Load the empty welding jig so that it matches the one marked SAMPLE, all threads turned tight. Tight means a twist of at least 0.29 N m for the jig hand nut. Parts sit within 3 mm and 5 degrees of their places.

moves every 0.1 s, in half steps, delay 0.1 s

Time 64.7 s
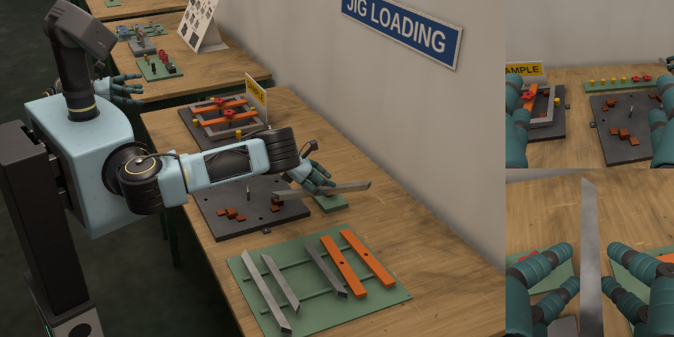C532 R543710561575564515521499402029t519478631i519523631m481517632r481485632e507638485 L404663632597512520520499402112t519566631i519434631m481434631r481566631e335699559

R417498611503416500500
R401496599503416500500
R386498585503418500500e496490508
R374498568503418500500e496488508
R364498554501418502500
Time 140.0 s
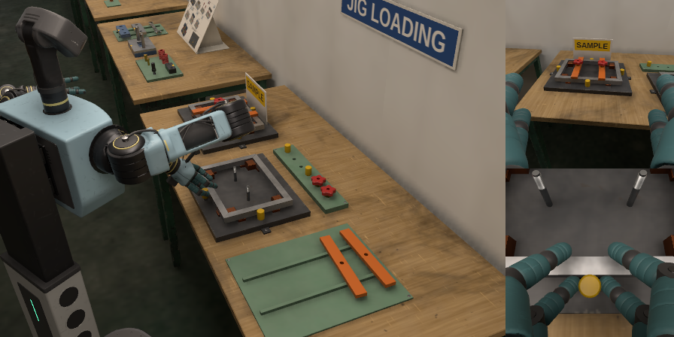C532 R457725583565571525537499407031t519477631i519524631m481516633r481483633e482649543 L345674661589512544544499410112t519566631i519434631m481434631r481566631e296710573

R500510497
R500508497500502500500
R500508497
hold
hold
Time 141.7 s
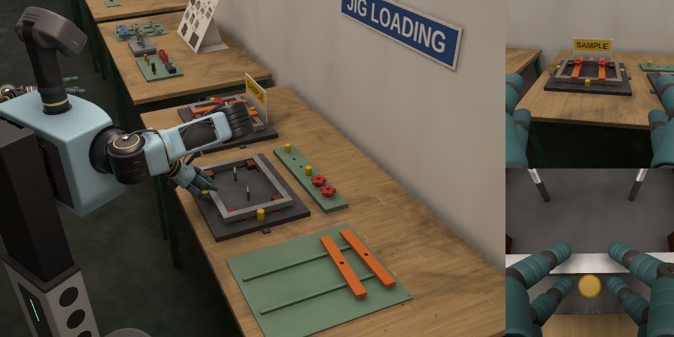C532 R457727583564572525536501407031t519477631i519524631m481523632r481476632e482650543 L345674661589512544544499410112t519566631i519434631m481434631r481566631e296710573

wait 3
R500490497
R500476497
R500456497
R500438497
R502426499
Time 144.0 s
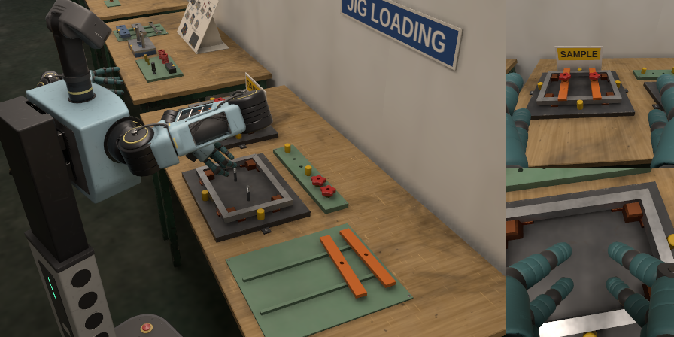C532 R476708587568572514520500402031t519477631i519524631m481524631r481476631e494640536 L380675682595512528528499404112t519566631i519434631m481434631r481566631e313710600

B530505465
B516503482
hold
hold
hold
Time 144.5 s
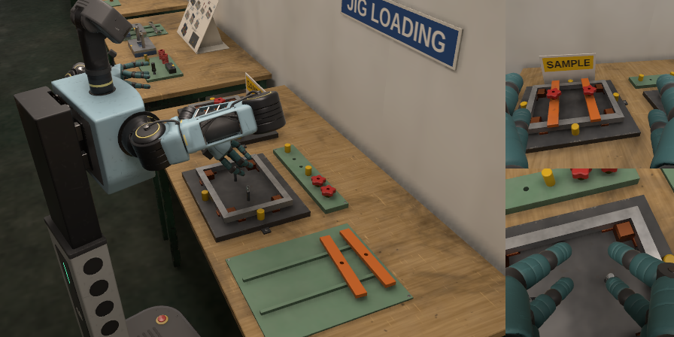C532 R486708586569572508511501401031t519477631i519524631m481524631r481476631e501640535 L398674689597512519520499402112t519566631i519434631m481434631r481566631e328710617

hold
hold
hold
hold
hold
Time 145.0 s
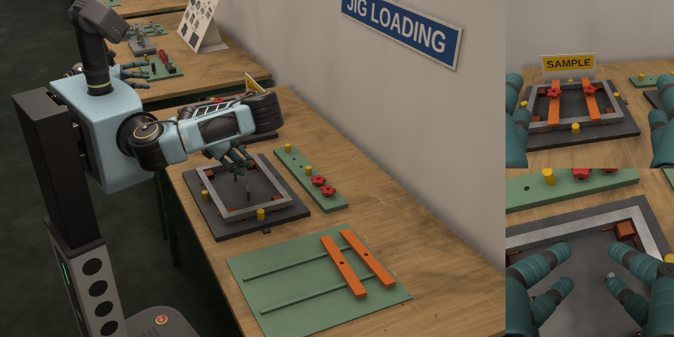C532 R486708586569572508511500401031t519477631i519524631m481524631r481476631e501640535 L398674690597512520520499402112t519566631i519434631m481434631r481566631e328710617

hold
hold
R517502507500498503500
R537502520499496508500
R570506539497492517500
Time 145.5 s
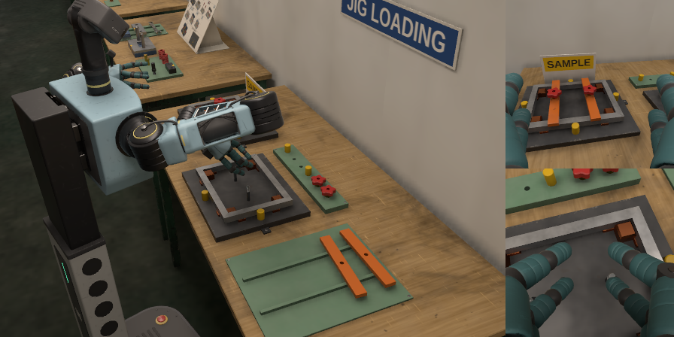C532 R487708587568573508512500401031t519477631i519524631m481524631r481476631e501640534 L397674689597512520520499402112t519566631i519434631m481434631r481566631e328710617

R597508553496488522500
R621510566497484527500
R634510569497480530500
R639510570495480531500
R641510569495480531500
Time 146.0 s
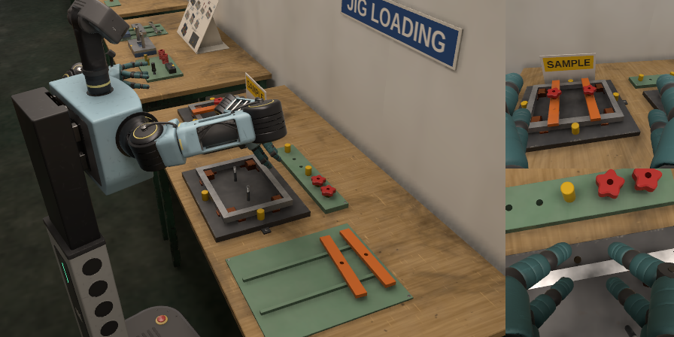C532 R510711600552585510521499402031t519477631i519524631m481524631r481476631e502641525 L397674689597512520520499402112t519566631i519434631m481434631r481566631e328710617

R640512567495480531500
R633516562494480529500
R609528549495484524500
R579536534497488517500
R543538518
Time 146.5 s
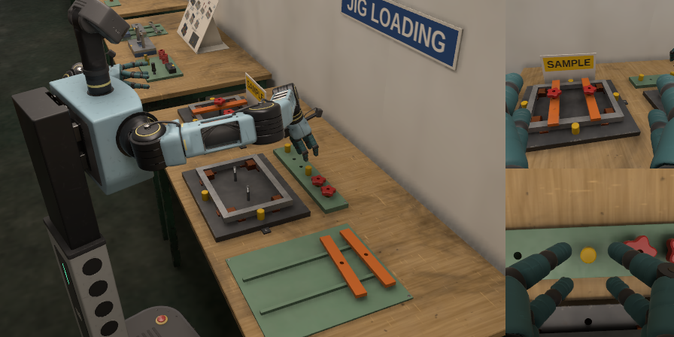C532 R538716614530595510534499406031t519477631i519524631m481524631r481476631e502647534 L397674689597512520520499402112t519566631i519434631m481434631r481566631e327710617

R519534506
R504522499502498499500
hold
hold
hold
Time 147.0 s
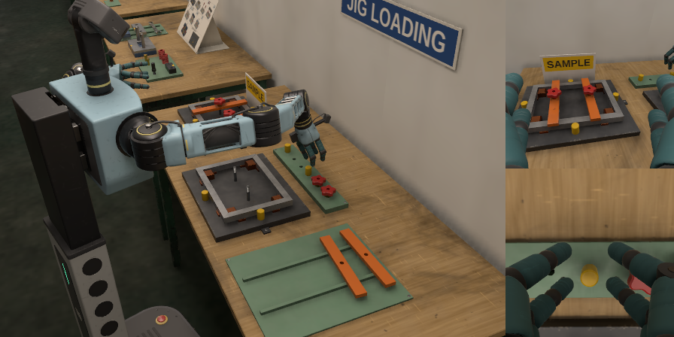C532 R542721615527596511537500407031t519477631i519524631m481524631r481476631e500652539 L397674689597512520520499402112t519566631i519434631m481434631r481566631e328710617

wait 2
R499508498
R497520500
R497532500501502502500
R498534497
R498530497
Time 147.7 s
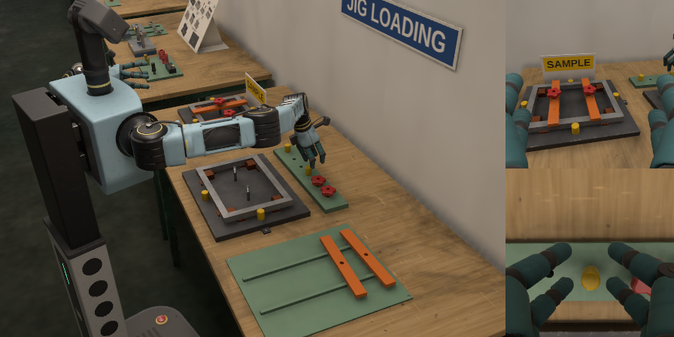C532 R542724615527596511536500407031t519477631i519524631m481524631r481476631e500654540 L397674689597512520520499402112t519566631i519434631m481434631r481566631e328710617

R498522497500500500500
hold
R499504498
hold
hold
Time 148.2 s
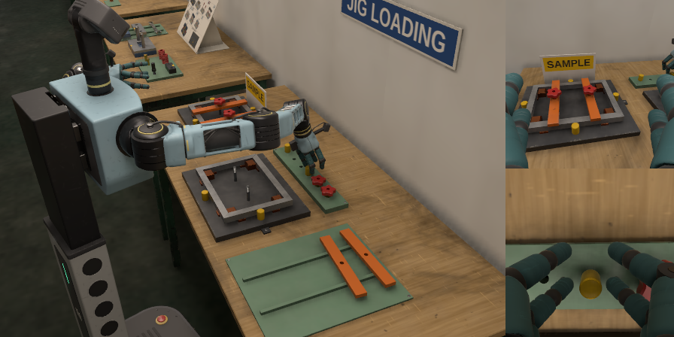C532 R542729615527596510536500407031t519477631i519524631m481524631r481476631e500656541 L397674689597512520520499402112t519566631i519434631m481434631r481566631e328710617

hold
Rm500494501r500506501
hold
Rm500493501r500507501
Rm500492500r500508500
Rm500491499r500509499
Rm500490498r500510498
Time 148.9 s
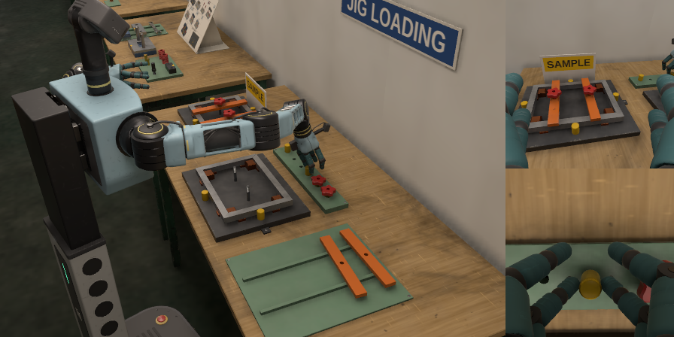C532 R542729615527596511536500407031t519477631i519524631m481518633r481483632e500656541 L397674689597512520520499402112t519566631i519434631m481434631r481566631e328710617

Rr500510497
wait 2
R499494498
R499484498
R500462497e502476496
R498440497
R495418496
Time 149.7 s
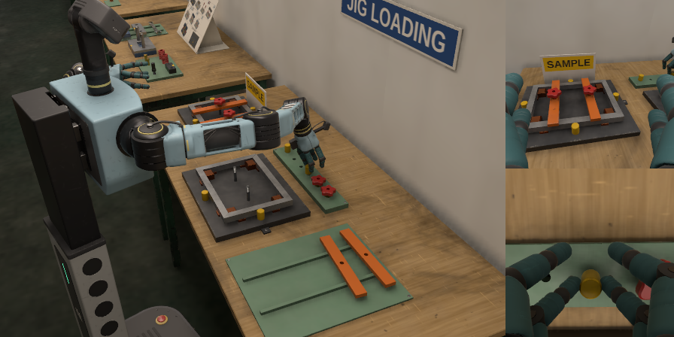C532 R542727615527596511536500407031t519477631i519524631m481517633r481484633e500654540 L397674689597512520520499402112t519566631i519434631m481434631r481566631e328710617

R488408494
R466416487
R439434477
R408462465
R388484457
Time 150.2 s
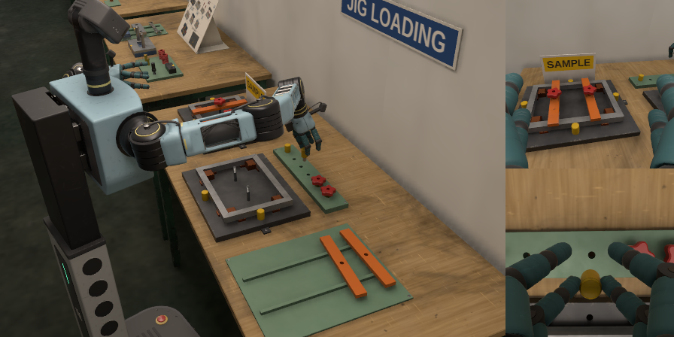C532 R537710614527596511536501407031t519477631i519524631m481517633r481484633e501645535 L397674689597512520520499402112t519566631i519434631m481434631r481566631e328710617

R392510460
R412530467
R446552480
R475564489
R491558494498498501500e501520509
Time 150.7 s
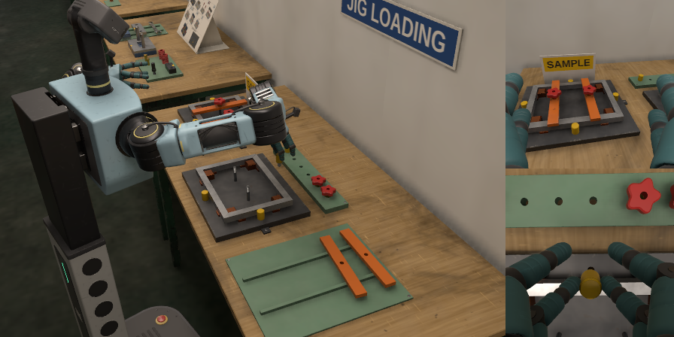C532 R517712607528595511536500407031t519477631i519524631m481517633r481484633e503643526 L397674689597512520520499402112t519566631i519434631m481434631r481566631e328710617

R496542495e500512507
R498520497
R498508497
hold
hold
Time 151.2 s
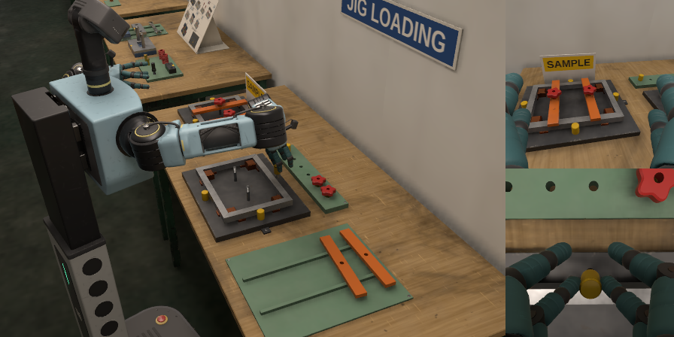C532 R516721606527596511537500407031t519477631i519524631m481517633r481484633e503646527 L397674689597512520520499402112t519566631i519434631m481434631r481566631e328710617

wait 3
R498502497
R496506498
R496508498
R496510498
R496510498
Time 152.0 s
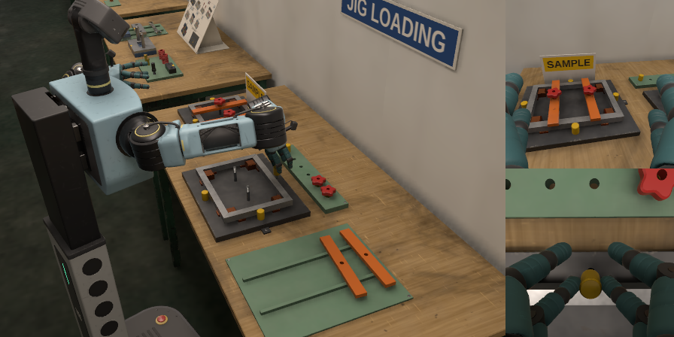C532 R515722606527596511537500407031t519477631i519524631m481517633r481484633e503647527 L397674689597512520520499402112t519566631i519434631m481434631r481566631e328710617

R498512497
R498510497
R498510497
R498510497
R498512497
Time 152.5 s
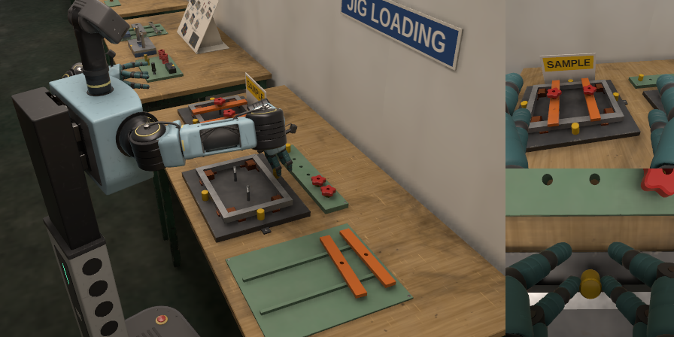C532 R515725606527596511537500407031t519477631i519524631m481517633r481484633e503648528 L397674689597512520520499402112t519566631i519434631m481434631r481566631e328710617

R499512498
R499512498
R499510498
R499510498
R499508498
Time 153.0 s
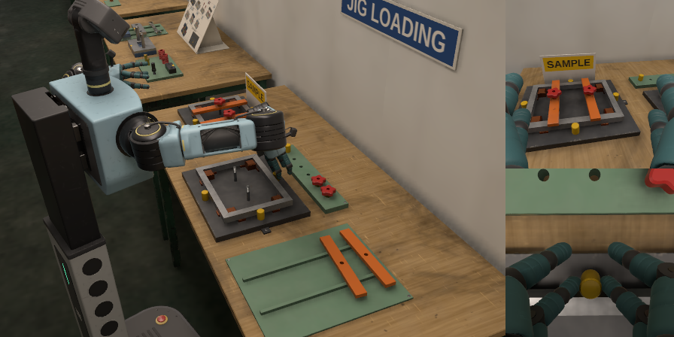C532 R515728606527596510537500407031t519477631i519524631m481517633r481484633e503649528 L397674689597512520520499402112t519566631i519434631m481434631r481566631e328710617

R499506498
hold
hold
Rm500508500r500492500
Rm500507499r500493499
hold
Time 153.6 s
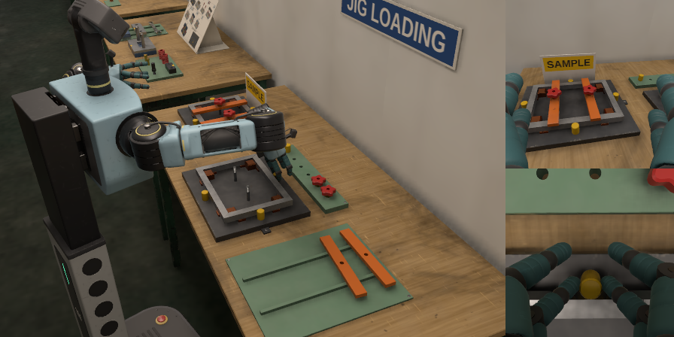C532 R515729606527596511537500407031t519477631i519524631m481520633r481482633e503650528 L397674689597512520520499402112t519566631i519434631m481434631r481566631e328710617

Rm500507499r500494499
Rm500505499r500497499
Rm500503499
hold
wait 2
R499486498r500501500 L517502500500502500500t500488500i500512500m500512500r500488500
